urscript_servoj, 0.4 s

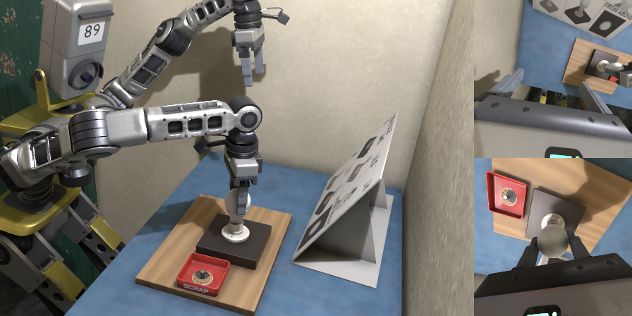R joints 124 16 -121 57 -52 94 4, 546 -150 139, -1 0 -100, -48 88 0, 54. L joints 141 4 -123 32 135 -111 24, 503 129 343, 17 0 -98, -1 -100 -1, 110. Torso joints 232. Base. Camera 738 -982 688, -21 86 -46, 96 26 5
servoj([2.1673, 0.2854, -2.1083, 0.9886, -0.9146, 1.6339, 0.0665]) # right
rq_move(130) # right
servoj([2.4646, 0.0624, -2.1515, 0.5522, 2.3644, -1.9427, 0.4175]) # left
rq_move(0) # left
set_torso([0.232])
set_base([0.000, 0.000, 0.0000])

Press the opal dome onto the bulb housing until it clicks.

servoj([2.1679, 0.2855, -2.1079, 0.9873, -0.9143, 1.6354, 0.0656]) # right
rq_move(70) # right
servoj([2.4646, 0.0632, -2.1514, 0.5549, 2.3645, -1.9410, 0.4186]) # left
set_base([0.000, 0.000, 0.0001])
